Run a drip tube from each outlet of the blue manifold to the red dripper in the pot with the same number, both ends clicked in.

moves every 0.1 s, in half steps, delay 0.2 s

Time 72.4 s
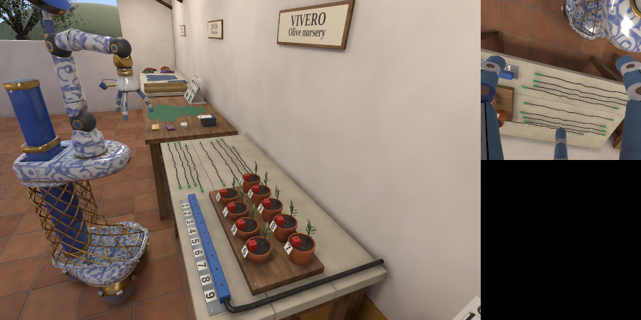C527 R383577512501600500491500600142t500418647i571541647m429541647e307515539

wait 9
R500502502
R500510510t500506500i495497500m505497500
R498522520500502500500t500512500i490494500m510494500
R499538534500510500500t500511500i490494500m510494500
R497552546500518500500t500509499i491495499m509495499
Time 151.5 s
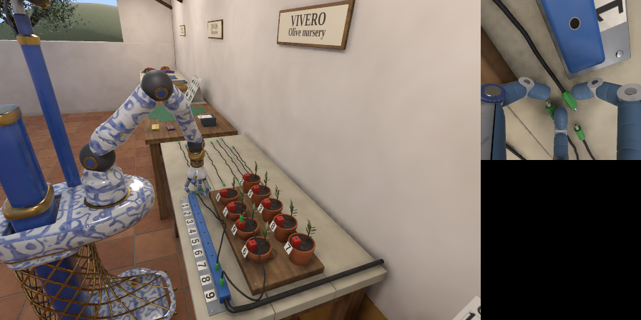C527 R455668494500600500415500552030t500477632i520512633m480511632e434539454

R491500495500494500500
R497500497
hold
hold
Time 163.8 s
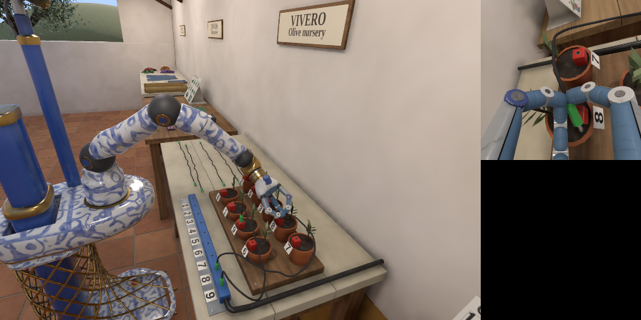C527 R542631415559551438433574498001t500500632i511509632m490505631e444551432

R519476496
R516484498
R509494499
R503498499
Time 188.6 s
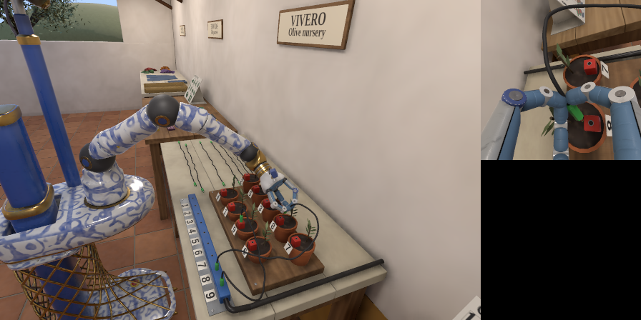C527 R546626414559551437433574498001t500499631i511509631m491505630e444552431

hold
Rt500511492i486489489m512493490
R494504498t500517486i479485480m519489482
R487510495t500519483i476484476m521488478
R487514495m522487478
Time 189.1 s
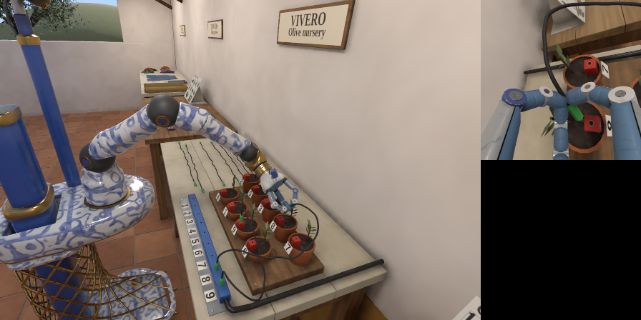C527 R546626414559551437433574498000t500500631i511509631m491505630e444552431

R492518499
R499518502i477483477
R502518501t500516486i480485480m520488481
R499516502502500501500t500513490i484487486m516490486e505510491
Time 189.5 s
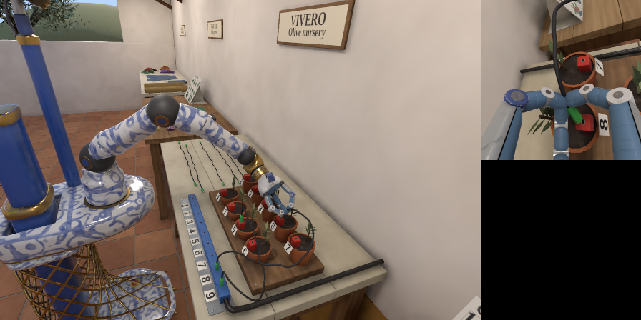C527 R544630414559551437433574498000t500501630i508509630m491506630e445553431

R496516505t500510493i488489490m513493490
R493514508t500512491i485488488m515492488
R488512515t500515487i482487483m518491484
R484512520t500518485i480486480m520490481
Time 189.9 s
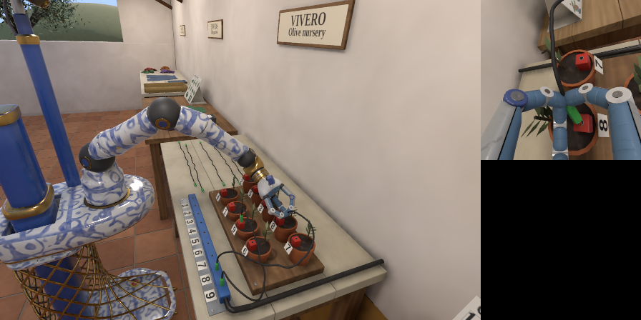C527 R544631413559552437433574499000t500500632i509507631m491503631e445554429

R483514521t500520482i478486476m522490477
R483520523t500521480i477485474m524489475
R483524521t500521481
R486534520i477487475
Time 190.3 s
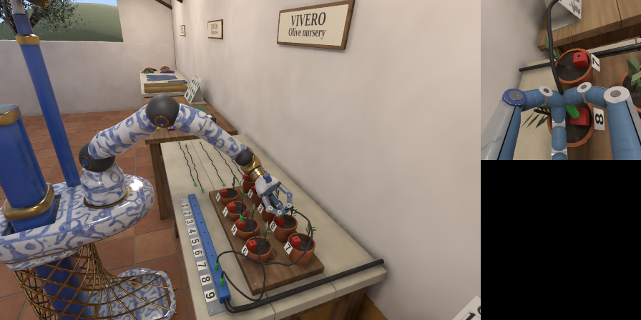C527 R541630416559551437434575498000t500498631i509505631m491502631e444552430

R492546516m524491476
R493550506
R495550496i476489477
R501546487
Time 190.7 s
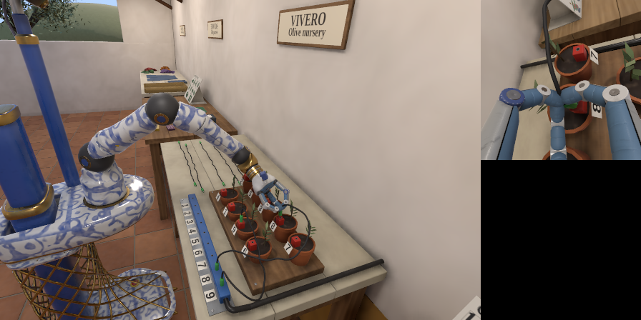C527 R539631420560550438434575498000t500496631i510501630m491500630e444551432

R506546485t500524483m523492477
R507546488
R503546493
R500546496501500503500
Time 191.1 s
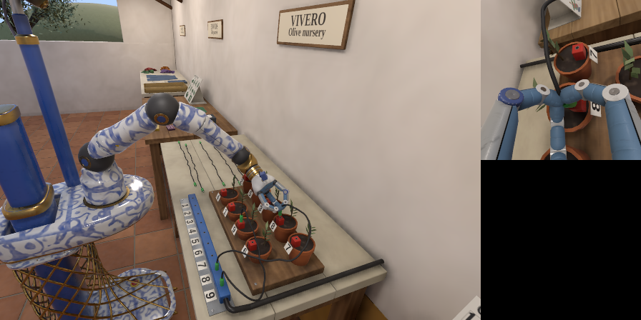C527 R540631419559551437434575498000t500496630i510501630m491500630e444552432

hold
hold
hold
hold
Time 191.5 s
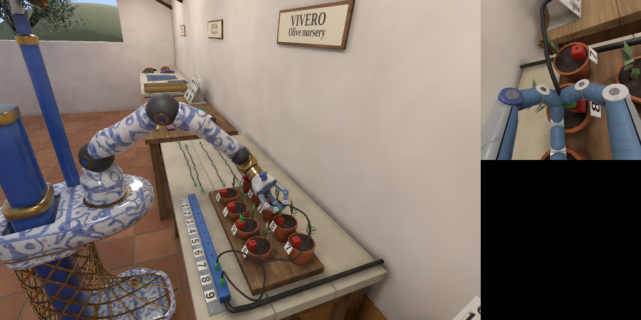C527 R539631419559550437434575498000t500496630i511501630m491500630e444552432

hold
hold
R499512491
R496488488
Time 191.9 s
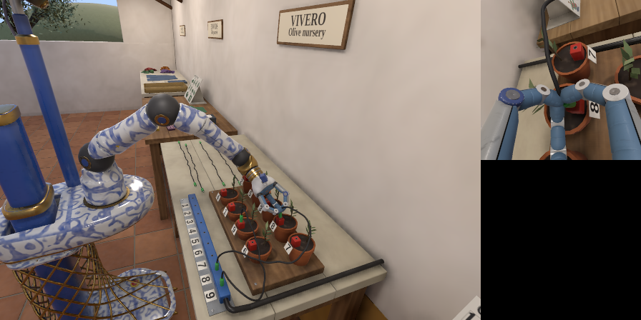C527 R539633418559551437434575498000t500496631i511501630m491500630e445552432

R495488490t500523482
hold
R503498499t500518484i478488479m522490479e505506493
R507500503t500516486i480489482m519492482
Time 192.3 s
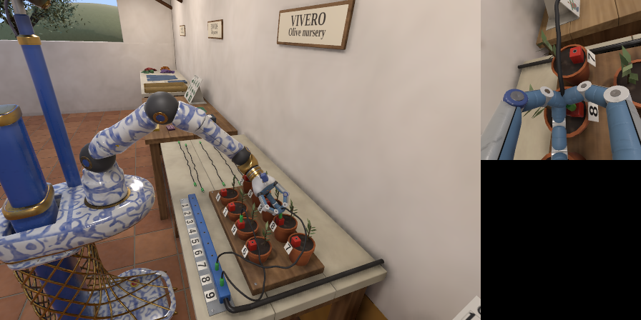C527 R539631417559552438433574498000t500500632i510505631m491503631e443550431

R505500508t500513489i483490486m517493486
R501502513t500511491i485492489m514494489
R494502511t500508493i488493492m511496492
R486502508t500506496i491495495m507498495
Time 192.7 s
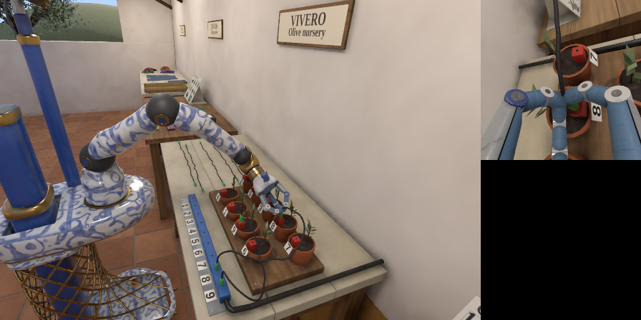C527 R540631418559551437433574498000t500500632i510505632m491503632e444551431

R487502501t500504497i494498497m504500497
R489502494i495498497
R493504489m504500497
R501506487
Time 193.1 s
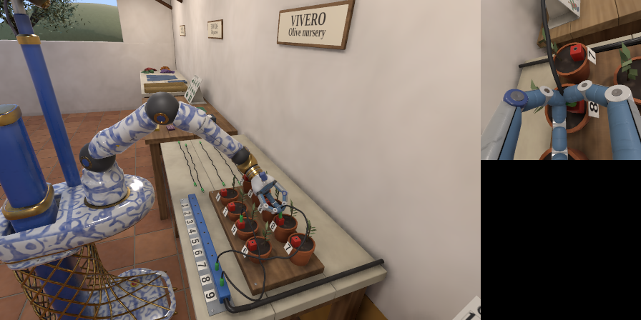C527 R539631418559551438433575498000t500499634i511505633m489503632e443550431

R502510494t500505496
R501514503
R500520504
R499526502i494499497
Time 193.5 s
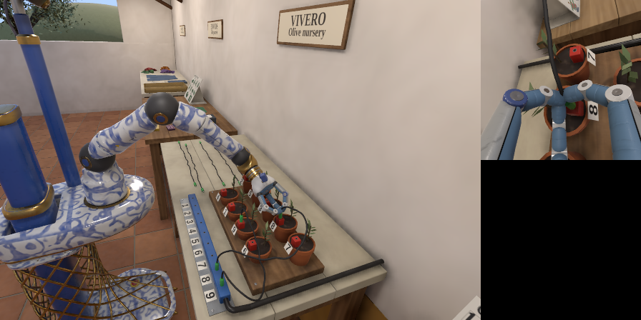C527 R539631418559551438434575498001t500498634i512504632m489503631e444551431

R498528499
R497530497i493500497m506500498
R500530496t500509495i491500496m506500497
R502528494m507500497
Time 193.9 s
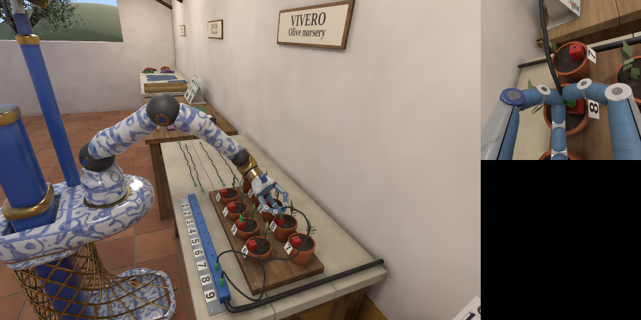C527 R539633418559551437434575498004t500495634i513502632m489503631e444552431

R501524496t500511494i489500495m507500496
R499524497i488500495m507499496
Rt500512493i488500494m508499495
R499524497i487500494m508498495
Rt500513492i486499493m509498494
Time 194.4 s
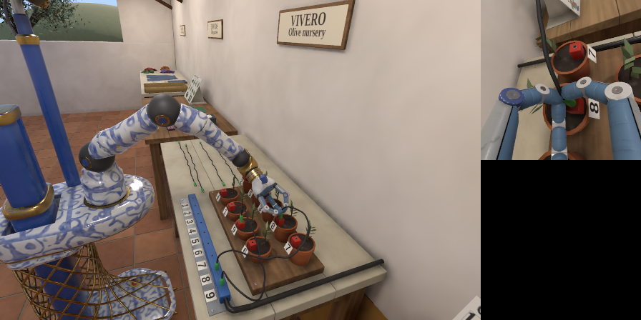C527 R539633418559551437434575498004t500495634i514501632m490502631e445552432

hold
R499520497t500514491i485498492m510497493
R499506497
R499490497t500515490i484498491m512497492
R497490497t500515490i483497490m512496491
Rm513495490
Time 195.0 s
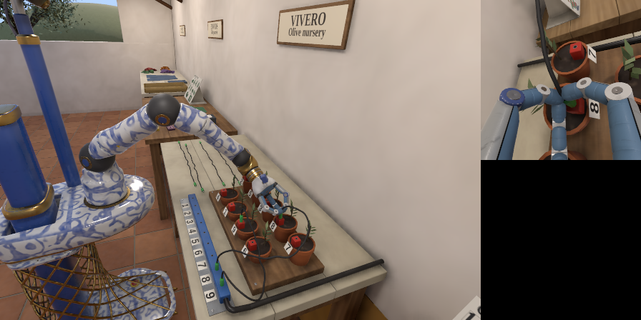C527 R540632418559552438433574498001t500497634i513503632m491503632e444551432

Rt500513489i483494489m513494489
Ri483493488m514493488
Rt500513488i482492487
Rt500514488m515493487
